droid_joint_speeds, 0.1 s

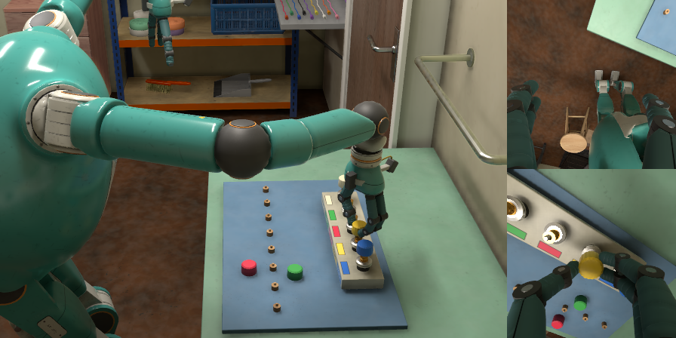R joints 94 70 -76 73 -84 82 -83, 586 -361 98, 0 1 -100, 30 -95 -1, 22, tips 0 -22 145, 12 17 146, -12 17 146. L joints 126 86 -69 130 -55 97 -14, 323 207 313, 0 0 -100, 0 -100 0, 126, tips 0 75 145, 12 -74 147, -12 -74 147. Torso joints 430. Base. Camera -6 -1393 880, 29 82 -49, 94 -33 0

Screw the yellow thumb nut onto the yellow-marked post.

[0.01, 0.01, 0.00, 0.02, -0.01, -0.02, 2.10, 0.94, 0.000, 0.000, 0.000, 0.000, 0.000, 0.000, 0.000, 0.000, 0.000, 0.01, 0.00, 0.00, 0.00, 0.01, 0.00, 0.01, 0.00, 0.000, 0.000, 0.000, 0.000, 0.000, 0.000, 0.000, 0.000, 0.000, -0.001, 0.000, 0.000, 0.00]
